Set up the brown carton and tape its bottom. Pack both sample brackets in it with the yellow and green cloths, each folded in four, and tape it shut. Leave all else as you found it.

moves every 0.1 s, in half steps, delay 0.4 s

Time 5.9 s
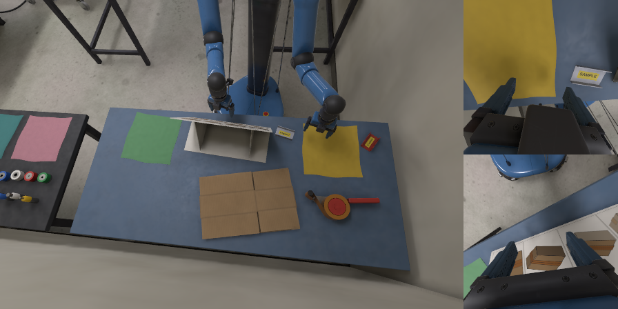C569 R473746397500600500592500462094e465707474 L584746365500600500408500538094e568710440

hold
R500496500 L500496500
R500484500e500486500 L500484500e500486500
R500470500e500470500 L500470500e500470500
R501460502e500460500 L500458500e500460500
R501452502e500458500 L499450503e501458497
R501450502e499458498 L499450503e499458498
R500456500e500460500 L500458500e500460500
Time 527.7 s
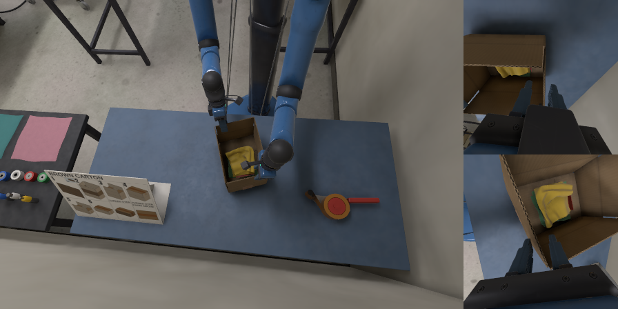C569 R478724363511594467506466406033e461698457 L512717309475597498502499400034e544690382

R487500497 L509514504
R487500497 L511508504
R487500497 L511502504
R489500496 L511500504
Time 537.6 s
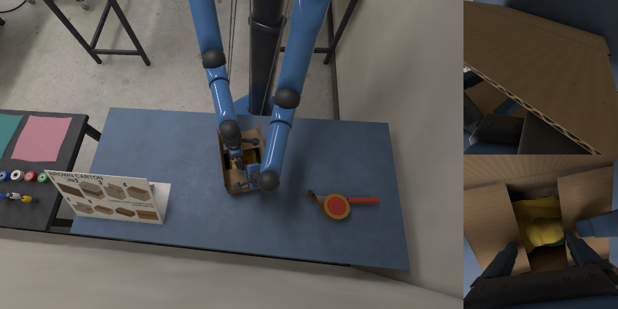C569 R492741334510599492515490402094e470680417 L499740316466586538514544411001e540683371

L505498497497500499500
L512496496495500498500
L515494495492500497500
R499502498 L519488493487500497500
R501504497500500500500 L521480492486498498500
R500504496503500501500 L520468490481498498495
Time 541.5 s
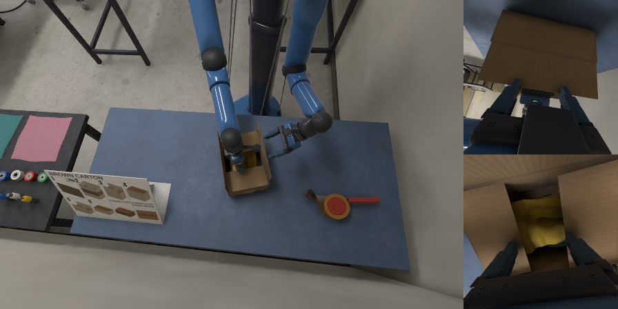C569 R493742332508600501515499401094e472672409 L523718336427567489515500401078e554700419

L490502498
L490502498
L489504496500500500503
L489504496500500500503
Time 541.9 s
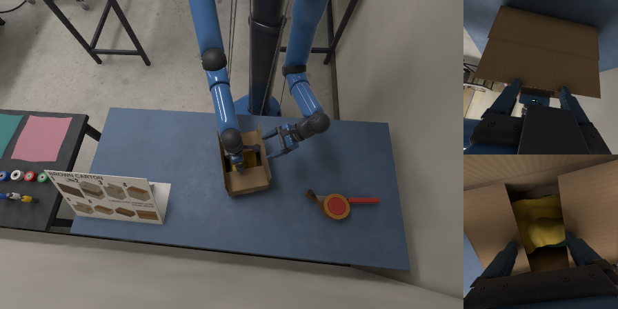C569 R493742332509600501515499401094e472672409 L521718336427567489515500401078e554700419

L489504496
L487506497
L487506497
L488508499
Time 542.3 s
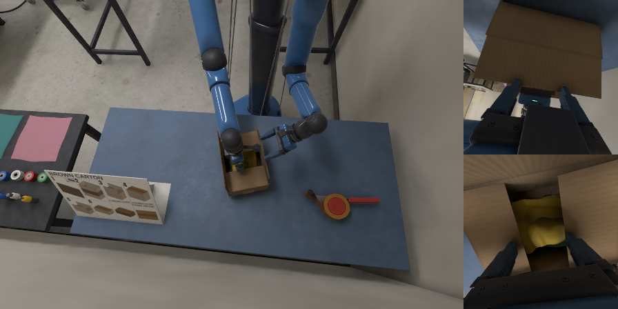C569 R493742332508600501515499401094e472672409 L519718335426567489515500401078e554700418

L487508497
L487508497
L487508497
L486510498
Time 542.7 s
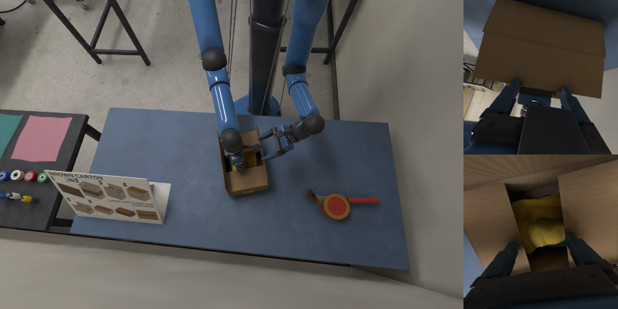C569 R493742332508600501515500401094e472672409 L517718335426567489515500401081e554700418

L486510498
L490508498
L493508499
hold
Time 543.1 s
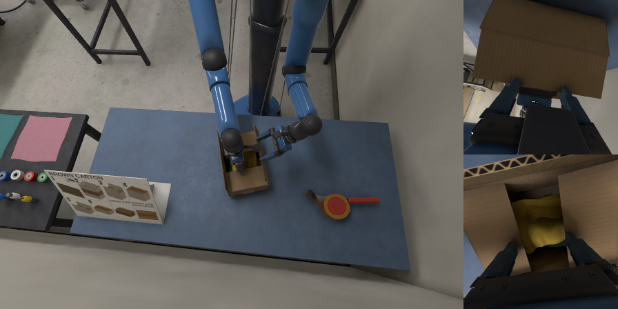C569 R493742332508600501515499401094e472672409 L514719334426567489515500401081e554700418

L496506500
hold
hold
L496508500499500503500
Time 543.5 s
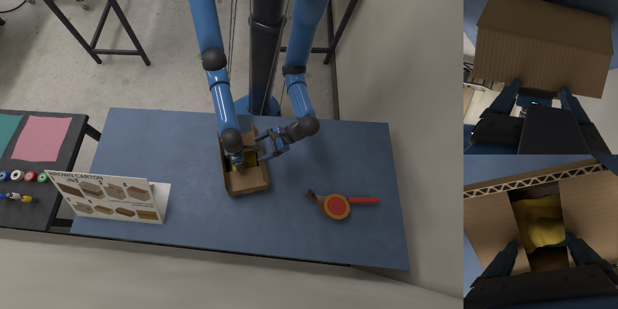C569 R493742332508600501515499401094e472672409 L512720334426567489515500401081e554700418

L491510500498502505500
L488512499497502508500
L487514500496500511500
L486514498497500513500
L486514498497500513500
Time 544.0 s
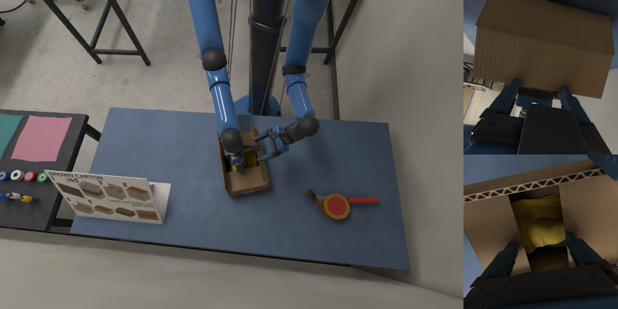C569 R493742332508600501515499401094e472672409 L512720334425566489515500401081e554700418

L486514498496500511500
L486514498498500510500
L486514498498500510500
L486516498498500510500
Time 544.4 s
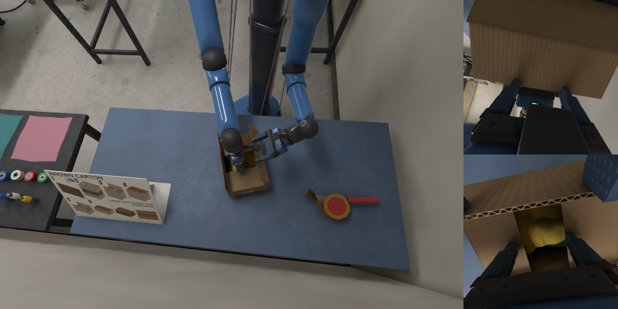C569 R493742332508600501515499401094e472672409 L510721334421560488515500401081e554700419

L486516498499500507500
L487516497500500504500
L487516497500500504500
L487516497499500503500
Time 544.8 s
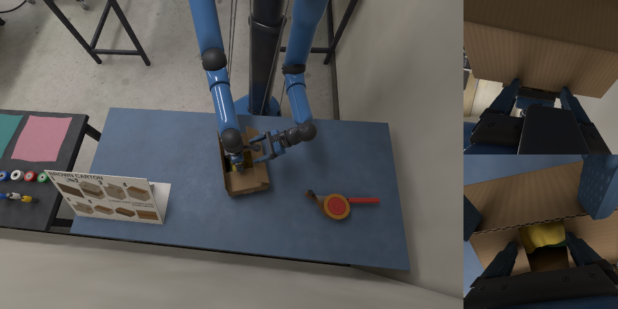C569 R493742332508600501515499401094e472672409 L507723334415551487515500401081e554700420

L488516499
L488516499
L490516498500500500500
L490516498
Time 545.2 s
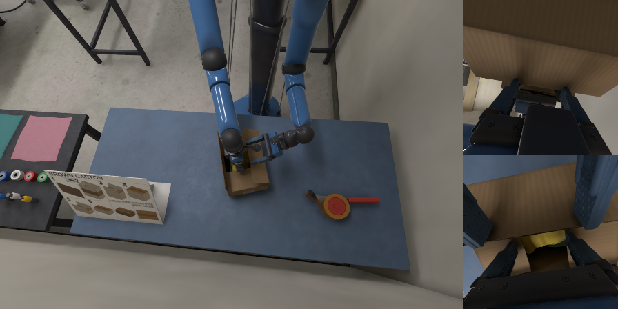C569 R493742332508600501515499401094e472672409 L505726333412547487515500401081e554700420

L490514498
L493512499
hold
hold
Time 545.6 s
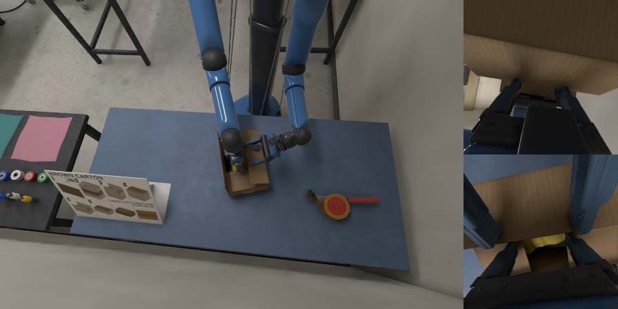C569 R493742332508600501515499401094e472672409 L503729333412546487514500401081e554700420

hold
R498504501 L494502501
R495504507 L492502506 B502503500
R491504513 L488504513 B503507500
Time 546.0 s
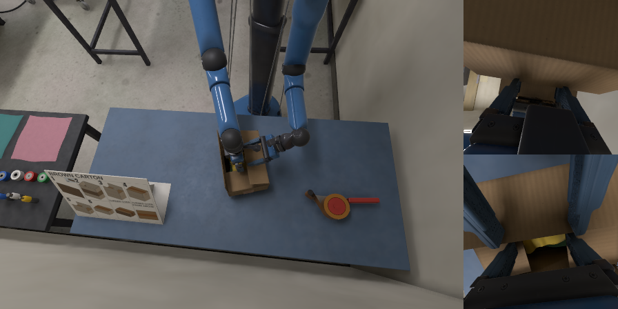C569 R493742332508600501515499401094e472672409 L502730333412546487514500401081e554700420

R490504516 L487504515 B504509499
R492506515 L489504514 B505509499
R493506513 L490502512 B504508500
R495504507 L492504506 B502505500
L496504502500500500500
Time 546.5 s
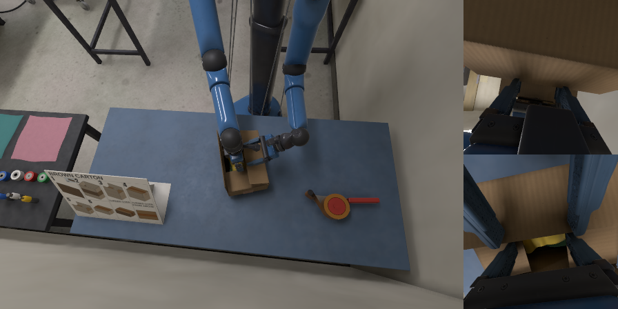C569 R493742332509600500516499401094e472674409 L501730333412546487514500401081e555700420

L498502501
hold
hold
R500498500500500500500 L500500500
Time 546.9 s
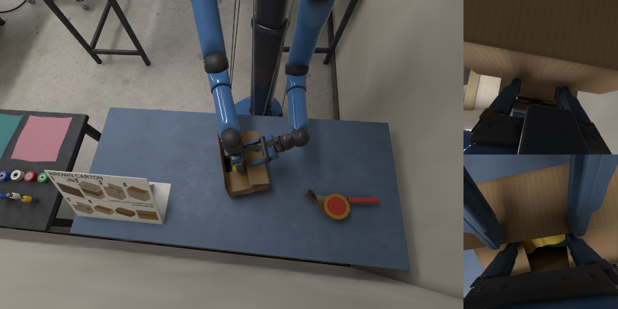C569 R493742332508600501515499401094e473677410 L501731333412546487514500401081e557700420

R497496499
R497494499
R496490500
R493484499499500498500
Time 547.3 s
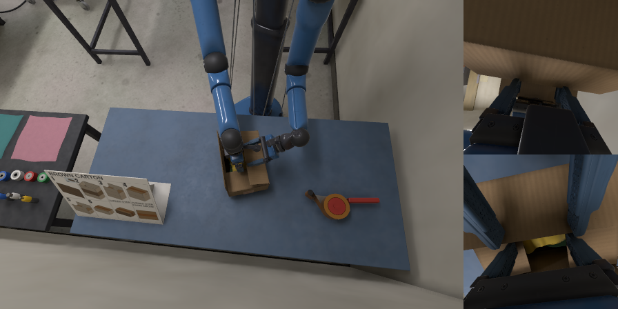C569 R493742332508600500515499401094e473677410 L501731333412546487514500401081e557700420

R492480497 L497504499
R492472497497500495500 L497506499
R494466496496500493500 L497506499
R493464499496500493500 L497506499
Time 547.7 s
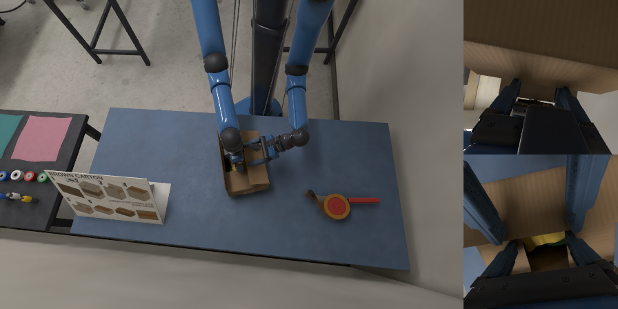C569 R493740332508600500515499401094e473677410 L502730333412546487514500401081e557700420

R492462497496500491500 L496508500
R491460496495500489500 L496510500
R491458496492498488500 L496510500
R491458496491498487500 L497510499501498497500
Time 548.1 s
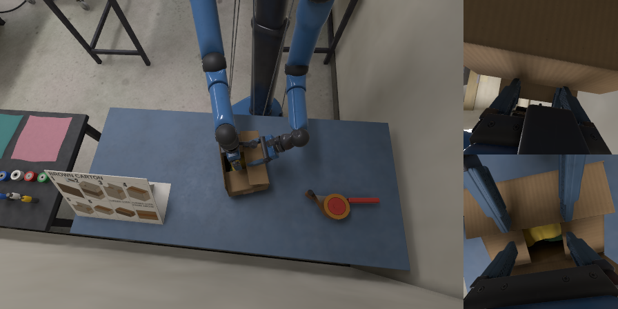C569 R491733331513599498515496401094e471679411 L501731333412546487514500401081e557700420

R489458496493498486500 L497510499
R489456496493498486500 L496510500500500496500
R488456495494498483500 L497510499502500495500
R486462494496498482500 L497510499502500495500
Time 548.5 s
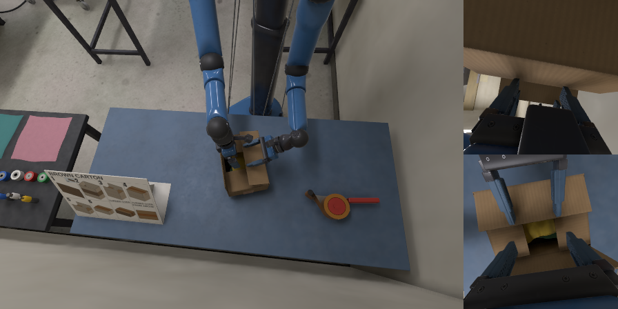C569 R489724330521598492515489402094e469680413 L501732332412546487515500401081e557700420

R481470494496498482500 L498510501
R476478492500496482500 L498508501500500496500
R470486490506496481500 L498508501502500495500
R465492488508496480500 L498508501
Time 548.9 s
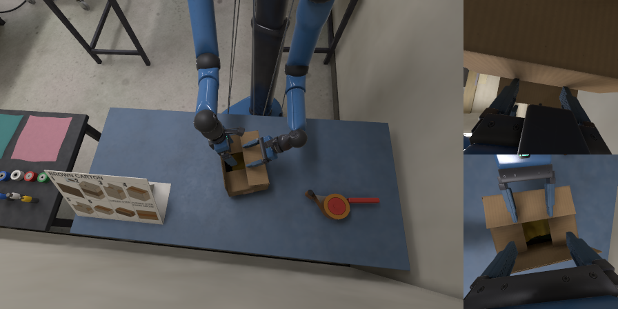C569 R486714330533594487515482403094e465681414 L500734332414548487515500401081e557700419

R463498489510496479500 L498508501501500497500
R466504490510498479500 L498506501500500496500
R471508492511498481500 L500506500502500495500
R479514495513498485500
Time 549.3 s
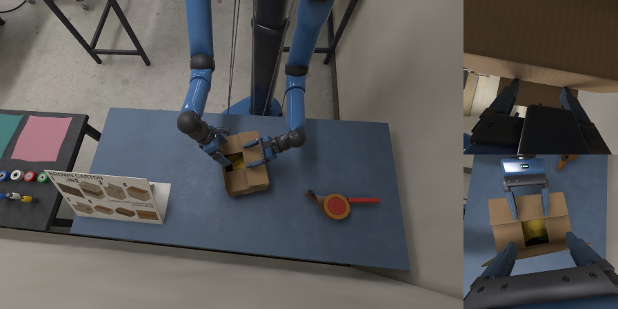C569 R480710328546588489515481403094e459680412 L500735332415551487515500401081e557700419

R487518496514498488500 L500504500501500497500
R492522497514498488500 L500504500501500497500
R495524498515498490500 L500504500500500496500
R495524498513500491500 L498504501
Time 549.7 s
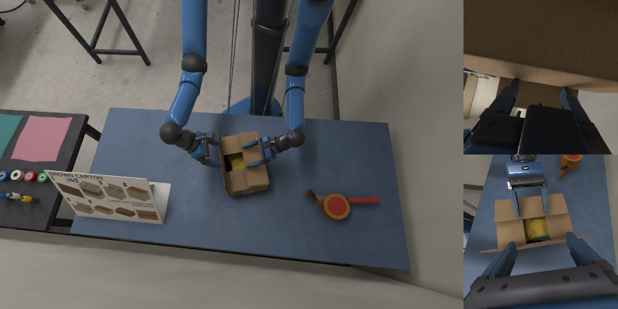C569 R473711326559581497514486402094e452675407 L500735332416553487515500401081e557700419

R495520498510500493500 L498504501501500497500
R497514499507500496500
R498506501504500498500
R500504500502500499500
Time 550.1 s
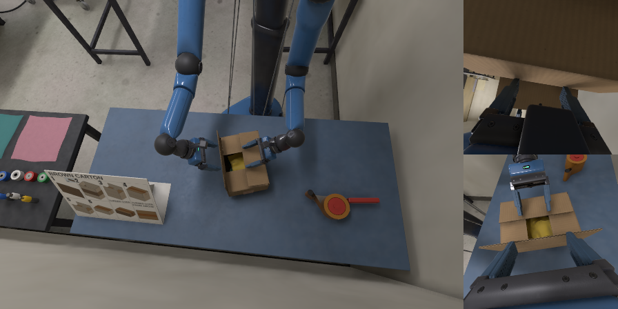C569 R472716326566575506515495401094e449668401 L500735332417555487515500401081e557700419

hold
hold
hold
hold
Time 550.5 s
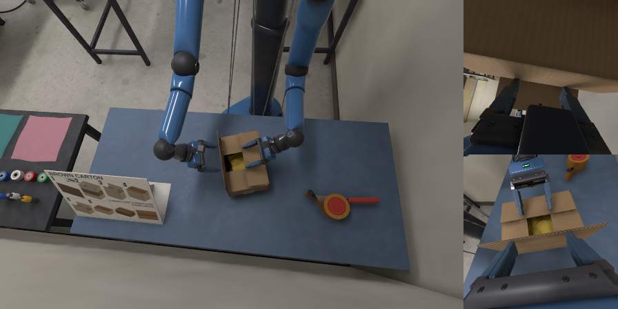C569 R471719326569572510515500401094e447663397 L500736332418555487515500401081e557700419

hold
hold
R501500497
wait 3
L500504500
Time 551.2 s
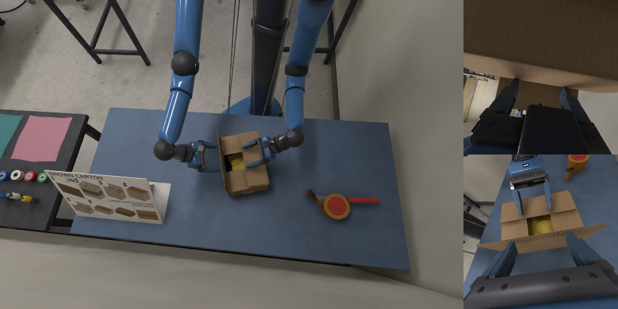C569 R471719326569572510515500401094e447662397 L500736332418555487515500401081e557700419

L500506500
L500506500
L500506500
L500506500
L501506502
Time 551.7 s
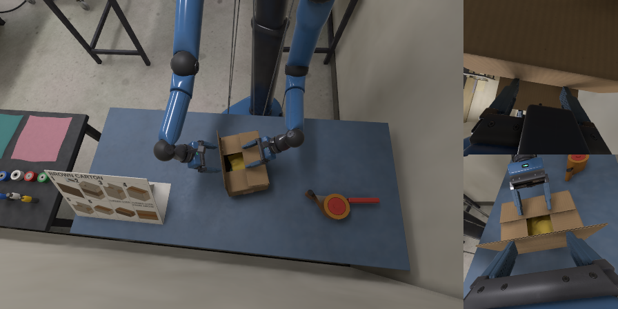C569 R471719325569572510515500401094e447662396 L500736332418555487515500401081e557700419

L501506502
L500508500
hold
hold
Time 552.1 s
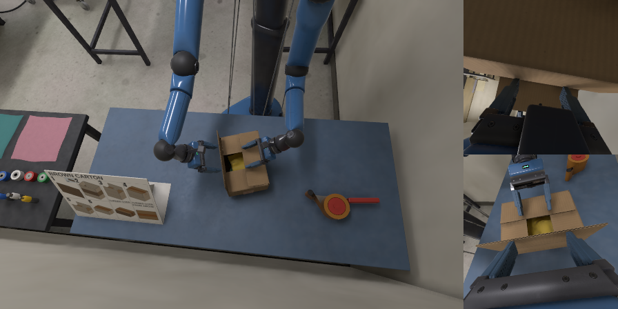C569 R471719325569572510515500401094e447662396 L500736332418555487515500401081e557700419

L500504500
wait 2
L501504502
R503498501 L500506500
R505498502 L500508500
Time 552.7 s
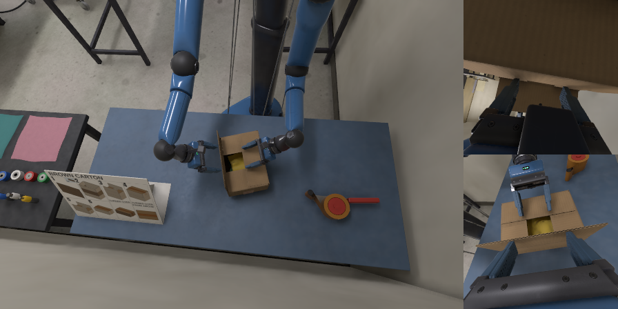C569 R471719325569572510515500401094e447662396 L500737332418555487515500401081e557700419

R507498501 L501510502501500497500
R507498501
R509498500
R509496500
R510498502
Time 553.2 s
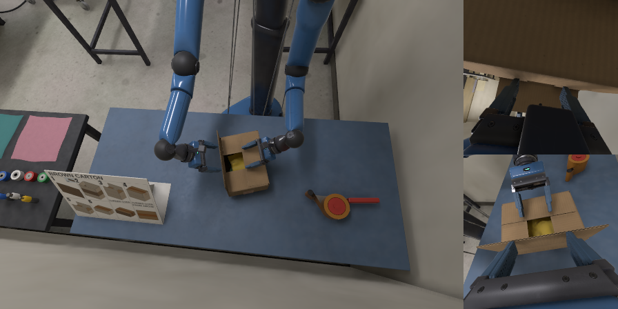C569 R472719326569572510515500401094e447663397 L500737332417555487515500401081e557700419

R510500502
R510502502
R512502501
R512504501
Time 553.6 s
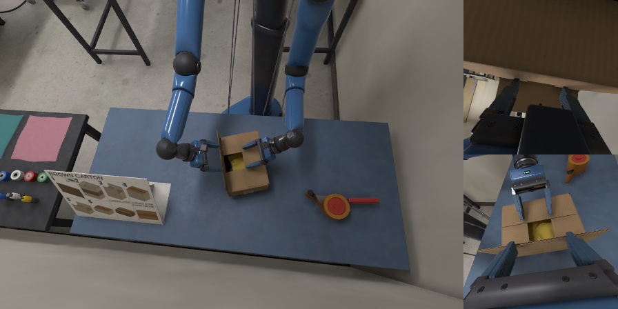C569 R474718326569572510515500401094e448664398 L500737332418555487515500401081e557700419

R512504501
R510504502
R510506502
R512506501
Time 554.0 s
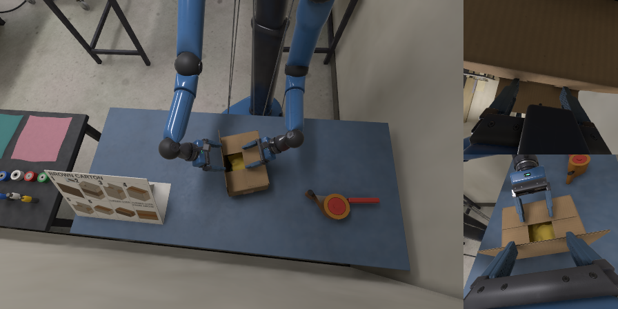C569 R476718327569572510515500401094e449665398 L500737332418555487515500401081e557700419

R512508501
R513508503
R514508502 L500510500
R514510502
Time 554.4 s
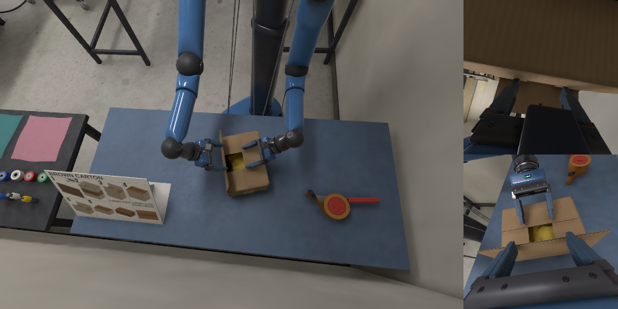C569 R478718327569572510515500401094e450666399 L500737332418555487515500401081e557700419

R513510503
R513510503
R513510503
R512510501
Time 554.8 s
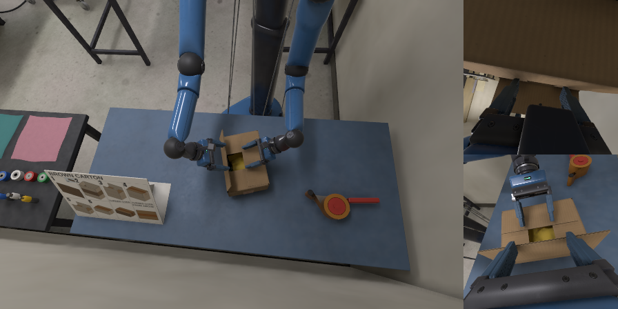C569 R480719327569572510515500401094e452667399 L500737332418555487515500401081e557700419

hold
R504508500
hold
hold
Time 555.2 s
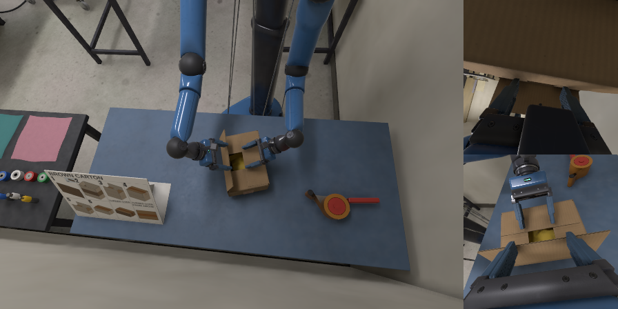C569 R482719328569572510515500401094e453668400 L500737332418555487515500401081e557700419

hold
R504508500
R509510500
R512514501
R512516501
R509516500
R509516500
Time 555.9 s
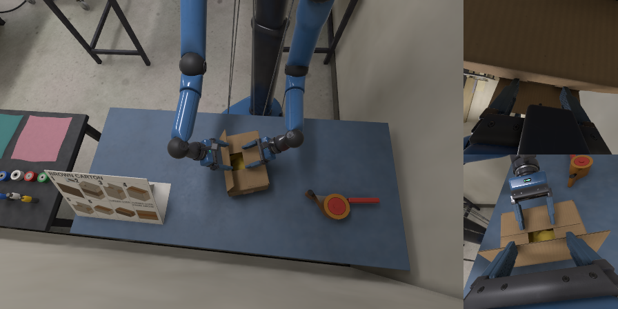C569 R483720328569572510515500401094e453668400 L500737332418555487515500401081e557700419

R511516499
R511516499
R511516499
R511516499
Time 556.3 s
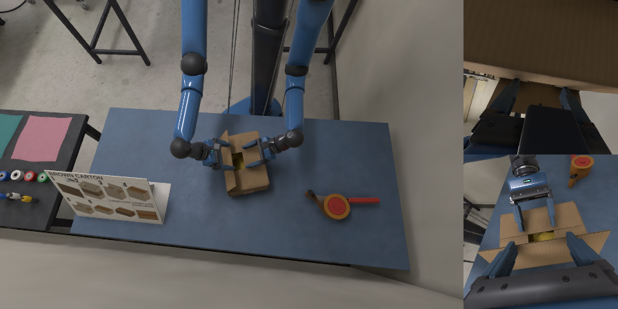C569 R485721328569572510515500401094e454668400 L500737333418555487515500401081e557700419

R510514497
R508514498
R510514497
R511514499
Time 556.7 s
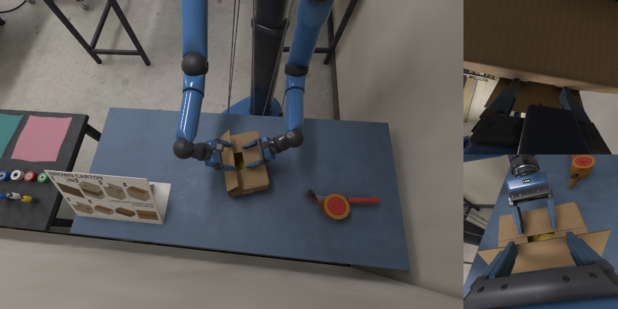C569 R487722328569572510515500401094e455668400 L500737333418555487515500401081e557700419

R510514497500500500500
R510514497
R511512499502500499500
R511514499501500497500
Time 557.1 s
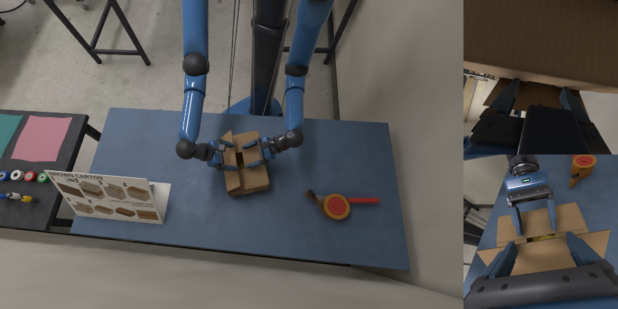C569 R489724328569572510515500401094e456668400 L500737333418555487515500401081e557700419

R511514499500500496500
R511514499502500495500
R510512497
R510512497500500496500
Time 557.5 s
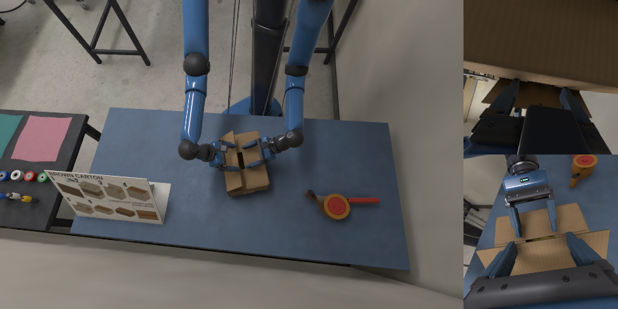C569 R491725328569571511515500401094e456668400 L500737333418555487515500401081e557700419

R508510498
R508510498501500497500
hold
hold
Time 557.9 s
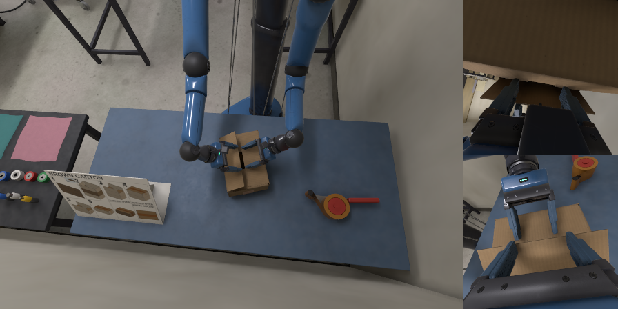C569 R492727328572569511515500401094e457666399 L500737332418555487515500401081e557700419

hold
R505504497501500497500 L503510501
L504510500501500497503
R505506497500502496500 L509508500
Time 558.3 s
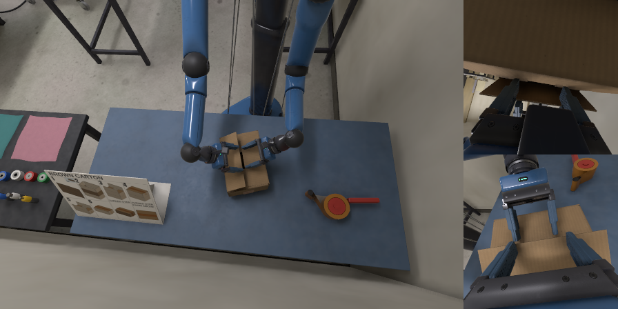C569 R493729328573567511515500401094e456665397 L500737332418555487515500401081e557700419

R508510498502504495500 L512508501502500499506
R508510498501506493500 L510506502
R509510496501506493500 L511506504501500497503
R510512497501508493500 L513506503
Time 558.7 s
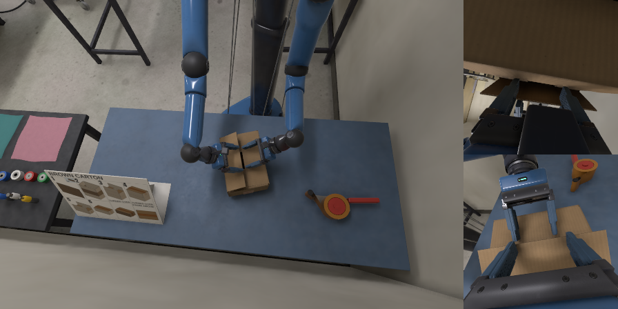C569 R494729328574567511515500401094e456664397 L500737333418555487515500401081e557700419

R510512497500510491500 L512506501
R510516497500512491500 L510506502
R511514495499514494500 L508506503500500500504
R513512494499516494500 L508506503
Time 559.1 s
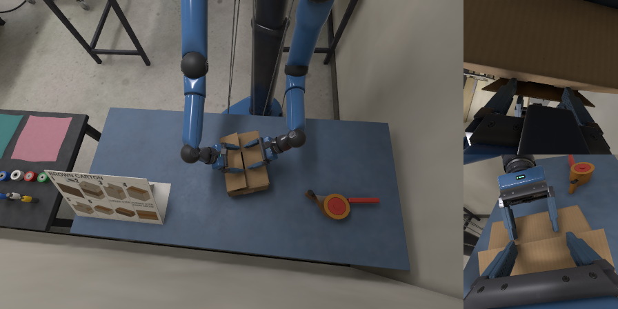C569 R495731328577563510512501401094e456662395 L502737333418556487515500401090e557700419

R513512496499516494500 L508506503
R513512494499518494500 L505506502
R511510495499518494500 L504506503
R509510496498518496500 L504506503
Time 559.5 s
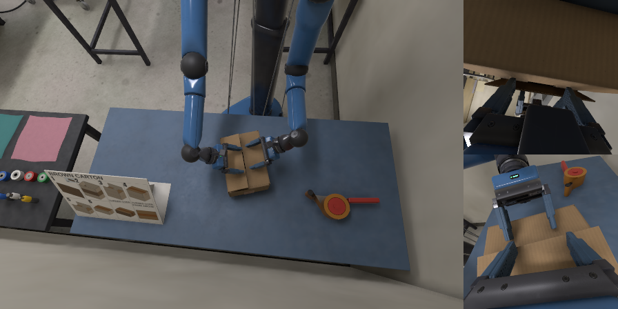C569 R496732327581559505505501400094e455665398 L504737333418556487515500401094e557700420

R508510494498518496500 L503506501
R508510494500516496500
R508510494501516497500 L502506499
R508512494502516499500
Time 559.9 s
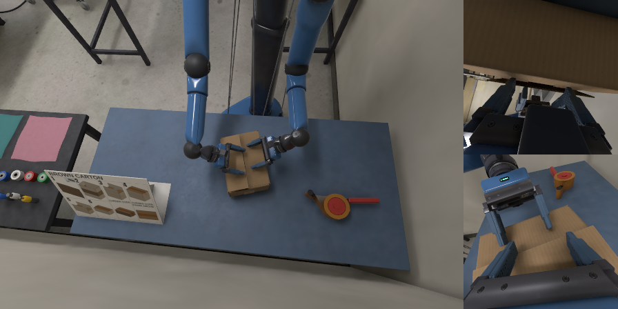C569 R498734327583555495493501400094e456672404 L505737333418555487515500401094e557700420

R506510495502516499500
R504508496503512501500
R502508499503508501500
L500506500
